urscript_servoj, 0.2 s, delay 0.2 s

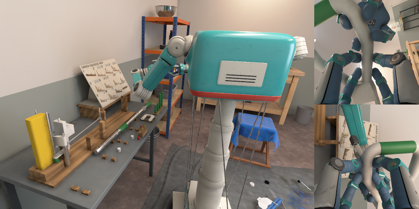R joints 70 -8 -73 61 147 -23 -40, 335 328 337, -22 97 -12, 69 24 69, 22, tips 0 -17 122, 18 0 122, 0 18 122, -17 0 122. L joints 3 33 18 88 138 -91 -56, 387 351 351, 19 -94 28, -33 -33 -89, 25, tips 0 20 122, 19 0 123, 0 -19 122, -19 0 122. Torso joints 562. Base. Camera -920 296 584, 93 7 -37, 9 -99 4
servoj([1.2139, -0.1326, -1.2706, 1.0622, 2.5678, -0.3968, -0.6995]) # right
rq_move(211) # right
set_thumb([0.000, -0.017, 0.122]) # right
set_index([0.018, 0.000, 0.122]) # right
set_middle([0.000, 0.018, 0.122]) # right
set_ring([-0.017, 0.000, 0.122]) # right
servoj([0.0578, 0.5735, 0.3198, 1.5295, 2.4014, -1.5953, -0.9828]) # left
rq_move(205) # left
set_thumb([0.000, 0.020, 0.122]) # left
set_index([0.019, 0.000, 0.123]) # left
set_middle([0.000, -0.019, 0.122]) # left
set_ring([-0.019, 0.000, 0.122]) # left
set_torso([0.562])
set_base([0.000, 0.000, 0.0000])

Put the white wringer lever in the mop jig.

servoj([1.2126, -0.1317, -1.2703, 1.0640, 2.5680, -0.3954, -0.7002]) # right
rq_move(240) # right
set_thumb([0.000, 0.002, 0.110]) # right
set_index([-0.011, 0.000, 0.103]) # right
set_middle([0.000, -0.010, 0.104]) # right
set_ring([0.010, 0.000, 0.104]) # right
rq_move(177) # left
set_thumb([0.000, 0.027, 0.122]) # left
set_index([0.025, 0.000, 0.123]) # left
set_middle([0.000, -0.024, 0.122]) # left
set_ring([-0.026, 0.000, 0.122]) # left
set_base([0.000, 0.000, 0.0004])
